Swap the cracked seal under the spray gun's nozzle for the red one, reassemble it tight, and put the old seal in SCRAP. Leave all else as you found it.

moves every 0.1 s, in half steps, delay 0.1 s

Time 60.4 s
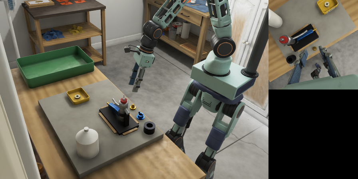C536 R509675498475597493473500596051e581548534

R500574500
R500550500
R502524501
hold
hold
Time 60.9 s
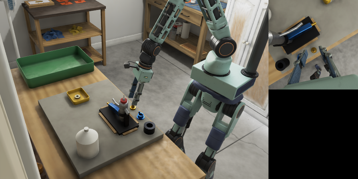C536 R509690498475597493473500596051e573553531

hold
R498514499
R499530497
R501542498
R501542498
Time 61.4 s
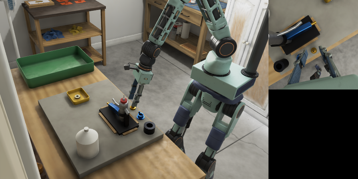C536 R508694498475597493473500596051e569555528

R502534501
R499522502500500500468
R499510502
R500504500
hold
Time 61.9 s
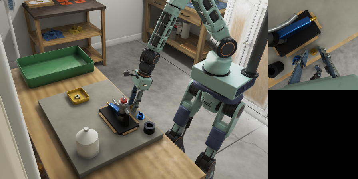C536 R508701498475597493473500596033e566558525

hold
hold
hold
R500492500
R500482500
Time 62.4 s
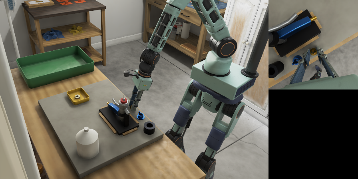C536 R508701498475597493473500596027e566558526

R500470500
R500462500
R500464500
R500470500e521486508
R500484500
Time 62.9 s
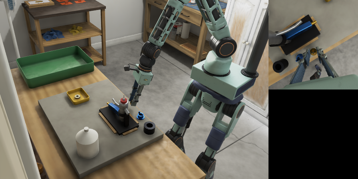C536 R509692498475597493473500596027e572553530

hold
hold
hold
hold
R500480500
R500456500
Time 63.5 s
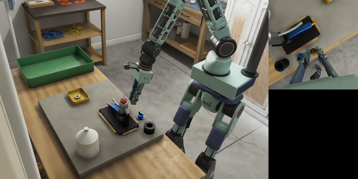C536 R509690498475597493473500596027e573552530

R500428500
R500410500500502500500
R500398500
R498398495
R490404477
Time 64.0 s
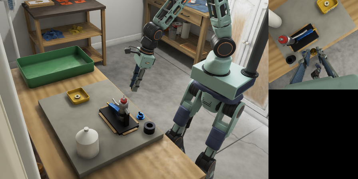C536 R508665498475596493474500596027e589545535

R482414457501502498500
R472438434
R464462416500502500500
R462486409
R463500411499502502500
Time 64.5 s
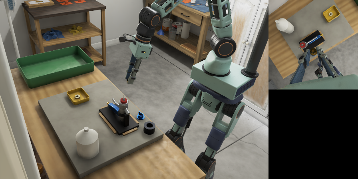C536 R501650479476597494475500597027e584547530

R472516432
R481528454
R491530479
R496524494
R502522501
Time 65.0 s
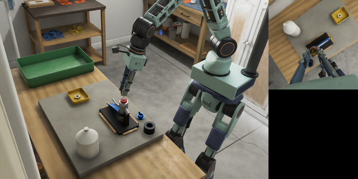C536 R497656468475597494476500597027e575552525

R502522501
R500522500
R500522500
R500522500
R500520500
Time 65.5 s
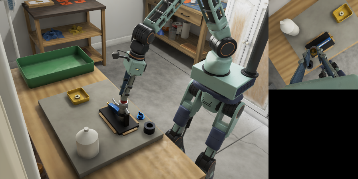C536 R497663468475597494476500597027e573553524

R500510500
hold
hold
R500500500500500500516
hold
hold
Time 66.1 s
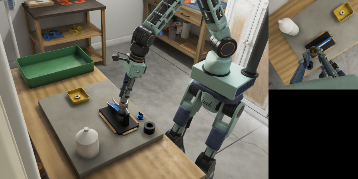C536 R497664468475597494476500597029e572554524

R500496500
R502480501
R505460504500498500500
R525444514500494500500
R547440529500492500507
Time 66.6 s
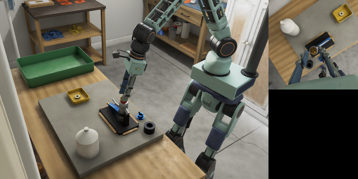C536 R498658468475597493475500597043e577550526

R568462541500490500500
R580498548501492498500
R572540542501494498500
R554570533
R529590520501498498500
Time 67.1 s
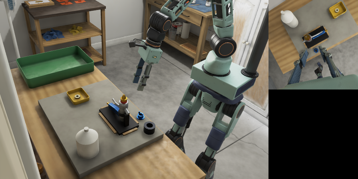C536 R516657480475596492467500595050e593544531

R511598506
R502602501
R501598498
R500576500
R502552501
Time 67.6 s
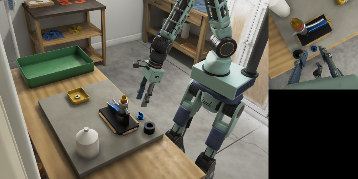C536 R519684481476597492467500594050e578550525

R500524500
R500506500
hold
hold
hold
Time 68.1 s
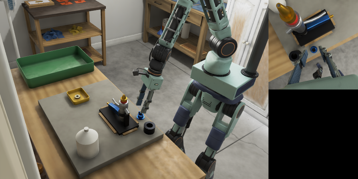C536 R519688481476597492467500594050e576551524

hold
hold
R498500499
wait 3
R500514500
R500530500
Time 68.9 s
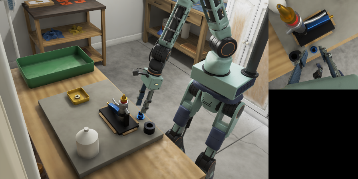C536 R518689481476597492467500594050e575552523

R501540498
R503542499
R502534501
R499522502500500500468
R499510502
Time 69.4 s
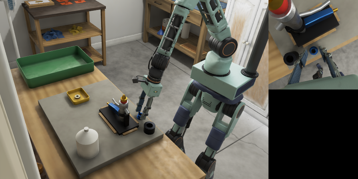C536 R519699481476597492467500594050e570556518

R500506500
hold
hold
hold
R500498500
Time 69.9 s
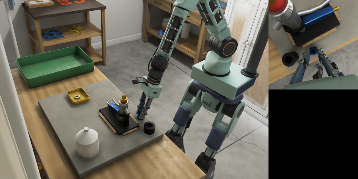C536 R519700481476597492467500594027e570557517

R500490500
R500482500
R500470500
R500462500
R500464500
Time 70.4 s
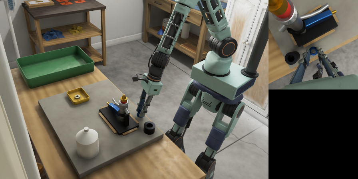C536 R519693481476597492467500594027e573554521

R500472500
R501486498
R500496500
hold
R500500500
R500496500
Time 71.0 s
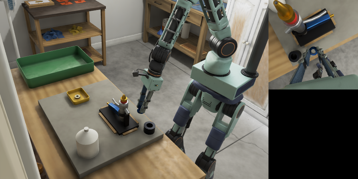C536 R519690481476597492467500594027e575552524

R500478500
R500454500500502500500
R500426500500504500500
R500404500500504500500
R500392500500504500500
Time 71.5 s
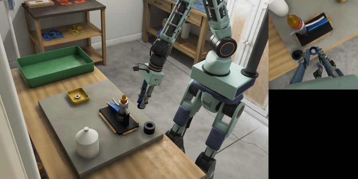C536 R518677481475597492469500595027e585547529

R495392496500504500500
R476402484501506498500
R453418471501506498500
R428448458500506500500
R416482451
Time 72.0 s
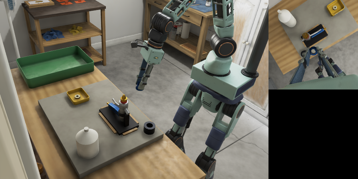C536 R512650477475597493473500596027e589545530

R426512457500504500500
R446530469
R472532483
R493528495
R502524501
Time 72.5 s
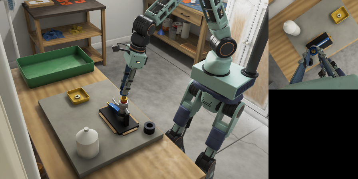C536 R497655468476597494476500597027e575552526

R502522501
R500518500
R500516500
R500510500
hold
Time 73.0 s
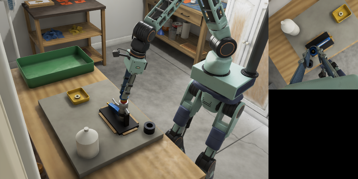C536 R498660468475597494476500597027e573553525

hold
R500500500500500500514
hold
hold
R500496500
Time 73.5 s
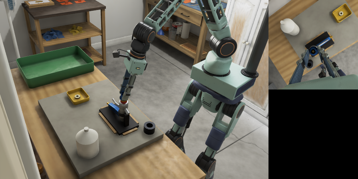C536 R498660468475597494476500597042e573553525

R500480500500498500500
R505462498501494496500
R524450492506486489500
R547450484508480484533
R571468476510476480500
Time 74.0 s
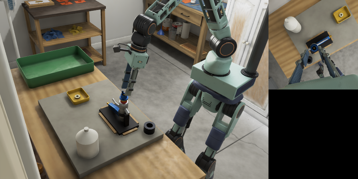C536 R503650466482598495466498594044e576551526

R588492471508476479500
R589514468508476479500
R581532473505476481500
R562560479503484486500
R542582486
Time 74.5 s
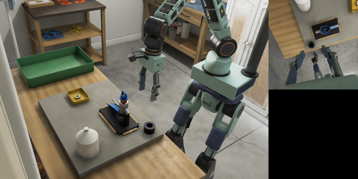C536 R525656459499600500447500585075e576552524

R522594493
R508598497
R500600500e462532475
R498594499
R500572500500498500500
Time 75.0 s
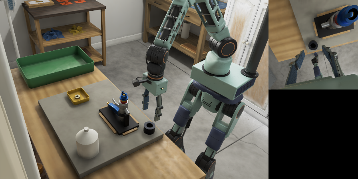C536 R528683458500600500447500585075e566560517

R499548502
R500524500
hold
hold
hold
R500514500
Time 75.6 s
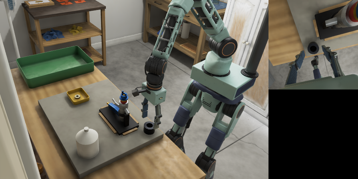C536 R528689458500600500446500584075e563562516

R500530500
R500542500
R500542500
R499534502
R500522500500500500468
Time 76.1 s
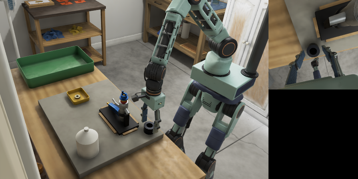C536 R528698458500600500446500584075e559567513

R500512500
hold
hold
hold
R500500500
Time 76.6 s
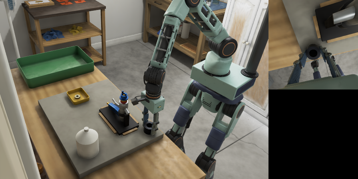C536 R528701458500600500446500584052e558568512

R500498500
R500492500
R500482500
R500470500
R500462500
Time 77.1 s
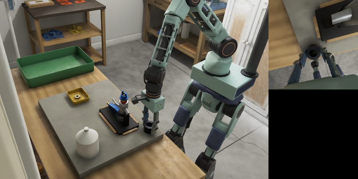C536 R528698458500600500446500584052e560566513

R500464500
R500470500
R500484500
hold
hold
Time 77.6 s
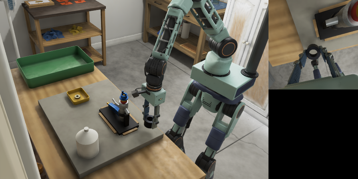C536 R528691458500600500446500584052e562563515

hold
hold
R500480500500502500500
R500456500
R502428501500502500500
R500408500500504500500
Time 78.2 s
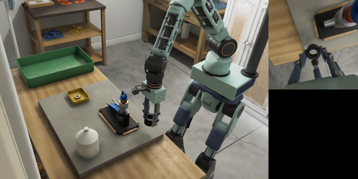C536 R528684458500600500447500585052e566559518

R498396499500504500500
R497396501500504500500
R483402504500506500500
R466408511501506498500
R439432520
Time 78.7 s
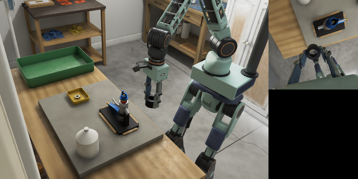C536 R525656459499600500451500587052e576552523

R417454526500504500500
R405480530500506500500
R406496533
R424518525500502500500
R446532518501502503500
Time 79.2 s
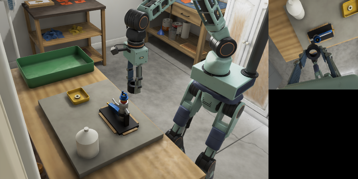C536 R502648466501600500454501589052e564559524

R471540508501502503500
R492542503
R500538500
R500528500
R500516500
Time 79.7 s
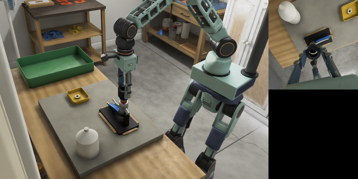C536 R497659468500600500455500589052e560563524

hold
hold
hold
R503502499
R502504501
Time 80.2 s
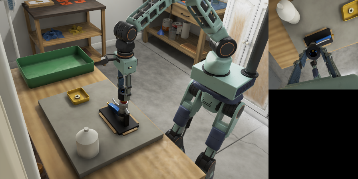C536 R497660468500600500455500589052e560563524

R500504500
R500506500
hold
hold
hold
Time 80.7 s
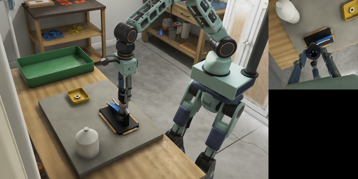C536 R497661468500600500455500589052e560563524

R500506500
R500512500
R500514500
R500510500
R500506500
hold
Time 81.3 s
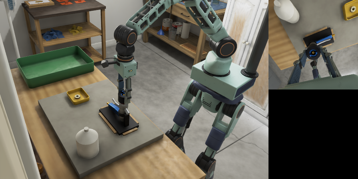C536 R497664468500600500455500589052e559564523

hold
hold
R500504500
R498510499
R498510499
R500508500500508500500
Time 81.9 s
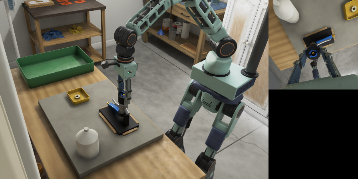C536 R497666468500600500455500589052e558565523

R500504500499546502500
R500504500499584502500
R500504500499602502500
R500504500499608502500
R500504500499608502500
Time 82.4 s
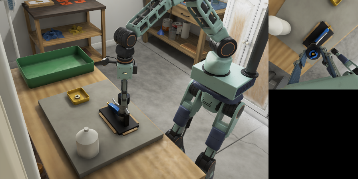C536 R497666468500600500517500599052e561563519

R500504500499608502500
R499504502500608500500
R499504502500608500500
R499502502501610503500
R499502502501608503500
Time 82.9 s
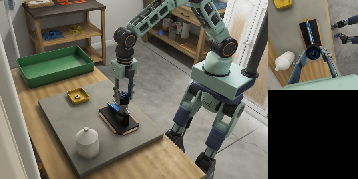C536 R497666468500600500593500537052e565562513

R499502502499608502500
R499502502499608502500
R499502502501606503500
R499502502501606503500
R501502503501608503500
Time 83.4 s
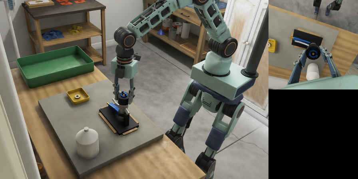C536 R497666468501600499580499440052e568562507

R501502503502608501500
R502502501502606501500
R502502501502606501500
R502502501502606501500
R502502501502608501500
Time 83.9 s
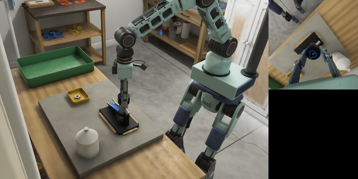C536 R497666468500600499491499400052e571562501

R500502500502608501500
R500502500502608501500
R500502500502606501500
R500502500502606501500
R500500500502606501500
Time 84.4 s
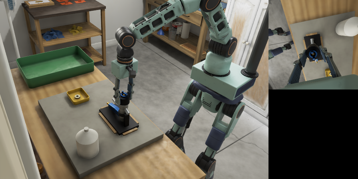C536 R497667468500600499410499456052e575563494

R500500500500606500500
R500500500500606500500
R500500500500606500500
R500500500500608500500
R500500500500608500500
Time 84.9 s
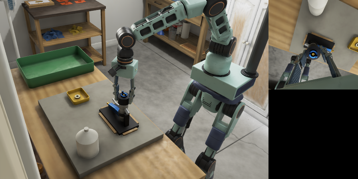C536 R497667468500600500416500554052e578566487

R500500500500606500500e510518468
R500500500500600500500
R500500500500560500500e507516477
R500500500500520500500
hold
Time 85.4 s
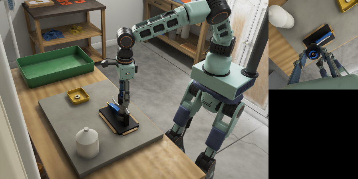C536 R497667468500600500478500597052e580570481

hold
R500498500500500500512
R500496500
R499496502
R499498502500492500500
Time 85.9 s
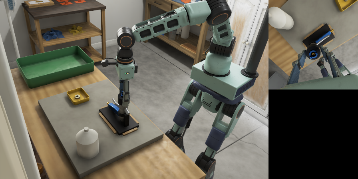C536 R497666468500600500478500598064e580570481

R500500500500456500500
R500500500500416500500
R500500500500396500500
R500500500500392500500
R500502500501392498500
